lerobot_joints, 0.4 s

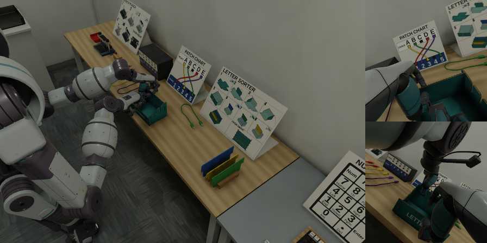R joints 16 10 -47 110 -29 -60 48, 562 116 77, 40 8 -91, 90 14 41, 22, tips 25 29 133, 25 89 135, 8 55 92. L joints 21 18 -17 104 10 -71 32, 676 163 79, 7 -17 -98, -99 -13 -5, 4, tips 24 -42 131, 27 -76 134, 9 -56 80. Torso joints 558. Base. Camera 77 -884 1052, 44 56 -70, 79 -62 0
{"right_j1.pos": 16.0, "right_j2.pos": 10.2, "right_j3.pos": -47.5, "right_j4.pos": 109.7, "right_j5.pos": -29.2, "right_j6.pos": -59.9, "right_j7.pos": 47.8, "right_grip.pos": 19, "right_thumb_x.pos": 24.7, "right_thumb_y.pos": 29.1, "right_thumb_z.pos": 132.8, "right_index_x.pos": 25.1, "right_index_y.pos": 88.8, "right_index_z.pos": 135.0, "right_middle_x.pos": 8.5, "right_middle_y.pos": 54.8, "right_middle_z.pos": 92.4, "left_j1.pos": 21.4, "left_j2.pos": 18.0, "left_j3.pos": -16.9, "left_j4.pos": 104.4, "left_j5.pos": 10.2, "left_j6.pos": -70.5, "left_j7.pos": 32.1, "left_grip.pos": 3, "left_thumb_x.pos": 23.7, "left_thumb_y.pos": -41.5, "left_thumb_z.pos": 131.0, "left_index_x.pos": 26.6, "left_index_y.pos": -75.6, "left_index_z.pos": 134.4, "left_middle_x.pos": 8.5, "left_middle_y.pos": -55.6, "left_middle_z.pos": 80.4, "t1.pos": 557.7, "forward.pos": 0.0, "left.pos": 0.0, "turn_left.pos": 0.0}

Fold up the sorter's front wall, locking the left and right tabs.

{"right_j1.pos": 17.8, "right_j2.pos": 13.0, "right_j3.pos": -45.4, "right_j4.pos": 115.5, "right_j5.pos": -19.6, "right_j6.pos": -68.5, "right_j7.pos": 49.8, "right_grip.pos": 20, "right_thumb_x.pos": 24.6, "right_thumb_y.pos": 28.6, "right_thumb_z.pos": 133.0, "right_index_x.pos": 24.2, "right_index_y.pos": 89.3, "right_index_z.pos": 135.0, "right_middle_x.pos": 8.5, "right_middle_y.pos": 54.8, "right_middle_z.pos": 92.5, "left_j1.pos": 19.2, "left_j2.pos": 21.8, "left_j3.pos": -15.1, "left_j4.pos": 111.3, "left_j5.pos": 14.1, "left_j6.pos": -72.3, "left_j7.pos": 29.8, "left_grip.pos": 14, "left_thumb_x.pos": 23.7, "left_thumb_y.pos": -31.9, "left_thumb_z.pos": 134.0, "left_index_x.pos": 25.1, "left_index_y.pos": -83.9, "left_index_z.pos": 135.4, "left_middle_x.pos": 8.6, "left_middle_y.pos": -54.2, "left_middle_z.pos": 92.9, "t1.pos": 557.2, "forward.pos": 0.1, "left.pos": 0.0, "turn_left.pos": 0.0}
